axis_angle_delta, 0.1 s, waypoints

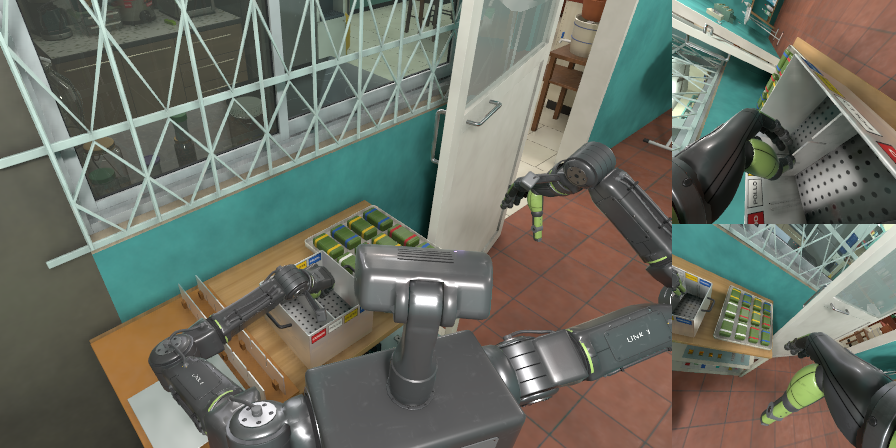R 345 -402 449, 0 0 -100, 100 0 0, 96, tips 15 -12 123, 21 106 124, 4 106 125, -13 107 122, -28 104 102. L 552 14 123, 37 9 -92, -41 91 -8, 13, tips 15 -33 124, 24 -61 125, 6 -60 125, -10 -41 65, -22 -40 58. Base. Camera -328 207 1089, 75 -21 -62, -28 -96 -1

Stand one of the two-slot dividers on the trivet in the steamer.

right position: 0.0 0.0 0.0; rotation: -0.65 -0.76 0.05 0.1
left position: -0.7 1.5 5.0; rotation: 0.93 -0.35 0.09 0.3; gripper: 1.6; thumb: 0.0 0.3 0.0; index: 0.0 -0.2 0.0; middle: 0.0 -0.3 0.0; ring: 0.0 0.1 0.1; little: 0.1 0.0 0.1
base: 0.0 0.0 0.0
